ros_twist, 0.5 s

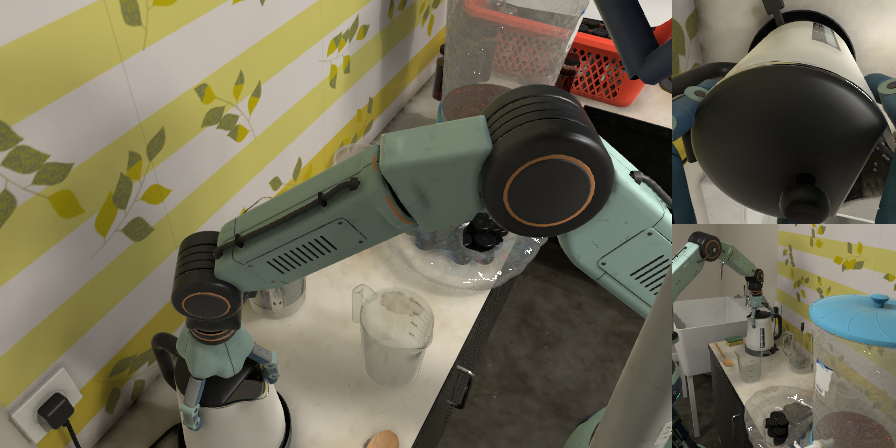R 215 585 178, 11 10 -99, -92 -37 -14, 117, tips 0 -61 147, 63 37 145, -54 37 147. Camera -222 526 891, 69 -17 -70, -25 -97 0

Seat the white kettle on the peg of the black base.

twist: {linear: {x: 0.000, y: 0.000, z: -0.004}, angular: {x: -0.01, y: 0.00, z: 0.00}}
gripper: {position: 0.142}
thumb: {thumb_x: 0.002, thumb_y: -0.087, thumb_z: 0.003}
index: {index_x: 0.090, index_y: 0.055, index_z: 0.003}
middle: {middle_x: -0.096, middle_y: 0.054, middle_z: 0.009}
